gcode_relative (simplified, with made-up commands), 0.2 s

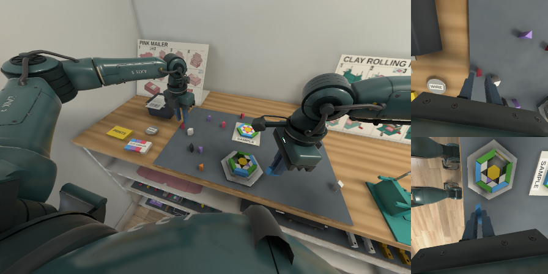R 363 -91 98, 0 0 -100, 96 27 0, 11. L 513 271 64, 0 0 -100, -18 -98 0, 25. Base. Camera 106 27 418, 67 23 -70, 33 -95 0

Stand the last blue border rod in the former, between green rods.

T1 G91 G1 X7.1 Y20.1 Z0.5 A0.0 B-0.1 C7.3 S9.5
